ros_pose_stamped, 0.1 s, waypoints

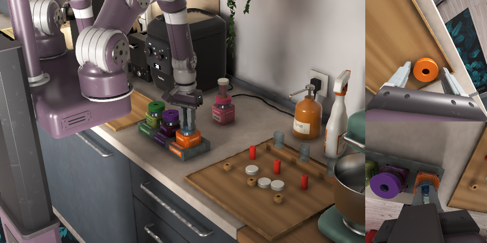R 410 -39 102, 1 0 -100, 39 -92 1, 17. L 349 483 26, -1 -1 -100, -72 70 0, 76. Base. Camera -495 -1311 914, 51 73 -46, 81 -59 -5
right_pose: {position: {x: 0.4098, y: -0.0385, z: 0.1018}, orientation: {x: 0.980, y: 0.201, z: 0.005, w: 0.002}}
right_gripper: {position: 0.0174}
left_pose: {position: {x: 0.3486, y: 0.4833, z: 0.0260}, orientation: {x: 0.389, y: -0.921, z: 0.002, w: 0.004}}
left_gripper: {position: 0.0761}
base: {forward: 0.0000, left: 0.0000, turn_left: 0.000}

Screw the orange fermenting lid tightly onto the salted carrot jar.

right_pose: {position: {x: 0.4091, y: -0.0386, z: 0.1018}, orientation: {x: 0.980, y: 0.200, z: 0.005, w: 0.002}}
left_pose: {position: {x: 0.3487, y: 0.4834, z: 0.0263}, orientation: {x: 0.389, y: -0.921, z: 0.003, w: 0.005}}
left_gripper: {position: 0.0501}
base: {forward: 0.0001, left: 0.0000, turn_left: 0.000}
